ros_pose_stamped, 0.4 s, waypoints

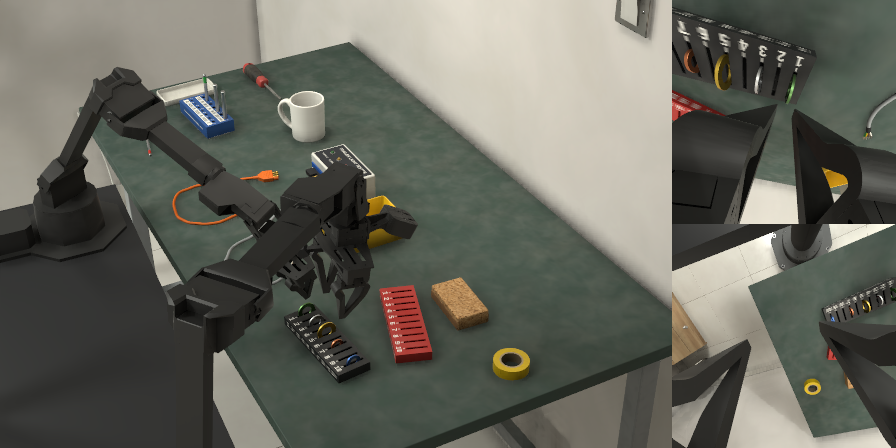R 364 -212 264, -10 0 -99, 2 100 -1, 66. L 404 64 75, 35 4 -94, -15 99 -1, 16. Camera -90 -1452 1292, 29 78 -56, 93 -37 -4
right_pose: {position: {x: 0.3635, y: -0.2116, z: 0.2645}, orientation: {x: -0.012, y: -0.999, z: 0.003, w: 0.051}}
right_gripper: {position: 0.0660}
left_pose: {position: {x: 0.4044, y: 0.0641, z: 0.0746}, orientation: {x: -0.076, y: 0.981, z: 0.008, w: 0.180}}
left_gripper: {position: 0.0156}

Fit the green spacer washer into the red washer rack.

right_pose: {position: {x: 0.3637, y: -0.2114, z: 0.2644}, orientation: {x: -0.012, y: -0.999, z: 0.003, w: 0.051}}
left_pose: {position: {x: 0.4045, y: 0.0660, z: 0.0419}, orientation: {x: -0.073, y: 0.982, z: 0.011, w: 0.175}}
left_gripper: {position: 0.0163}
